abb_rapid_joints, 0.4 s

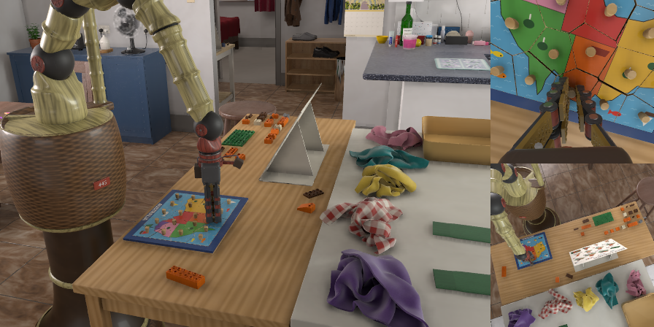R joints -12 32 42 82 0 24 151, 576 121 33, 0 0 -100, -67 74 0, 9. Torso joints 307. Base. Camera 1470 -808 725, -59 71 -38, 78 63 -3
MoveAbsJ [-12.5,31.6,41.7,82.1,-0.1,24.3,150.7], vmax, fine, tool0;
g_MoveTo 8.8;
Set_torso [306.6];
Set_base [0.0,0.0,0.0];

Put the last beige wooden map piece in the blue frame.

MoveAbsJ [-12.6,31.6,41.7,82.1,-0.2,24.4,150.9], vmax, fine, tool0;
g_MoveTo 24.9;
Set_base [0.1,-0.2,0.0];
